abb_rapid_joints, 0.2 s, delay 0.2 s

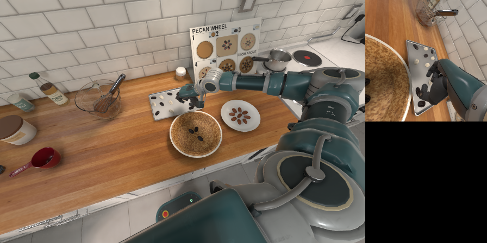R joints 68 70 -90 106 72 -35 -6, 517 -238 55, 9 -9 -99, 71 71 0, 12, tips 18 28 106, 17 66 108, 6 43 74, -10 39 65, -21 40 58. Torso joints 817. Base. Head -24 58. Camera 116 -34 614, 48 -21 -85, -41 -91 0
MoveAbsJ [67.5,69.7,-90.2,106.4,72.1,-34.5,-5.9], vmax, fine, tool0;
g_MoveTo 11.7;
Set_thumb [17.8,28.0,106.3];
Set_index [17.3,66.1,107.7];
Set_middle [5.9,43.3,73.7];
Set_ring [-9.7,39.4,64.8];
Set_little [-21.3,39.8,58.3];
Set_torso [817.4];
Set_base [0.0,0.0,0.0];
Set_head [-24.4,58.2];

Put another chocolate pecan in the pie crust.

MoveAbsJ [68.7,55.3,-85.6,80.7,89.7,-38.6,-18.0], vmax, fine, tool0;
g_MoveTo 11.8;
Set_thumb [17.7,27.9,106.3];
Set_index [17.1,66.0,107.7];
Set_middle [5.7,43.4,73.8];
Set_ring [-9.7,40.4,65.8];
Set_little [-21.3,38.8,59.3];
